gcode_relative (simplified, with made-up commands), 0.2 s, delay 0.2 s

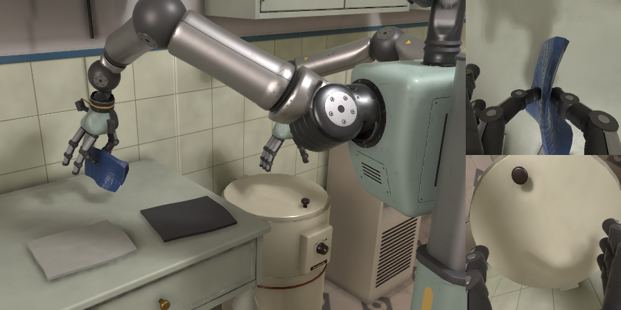R 624 20 850, 0 0 -100, 0 100 0, 126, tips 0 -75 145, 23 74 147, 0 74 147, -23 74 147. L 564 614 965, 23 13 -96, 46 -89 -1, 5, tips 0 15 144, 23 -78 145, 0 -8 145, -23 -78 145. Camera -634 701 1393, 87 -34 -34, -37 -93 0

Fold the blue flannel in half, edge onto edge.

T2 G91 G1 X0.0 Y0.0 Z0.0 A0.0 B0.0 C0.0 S0.0
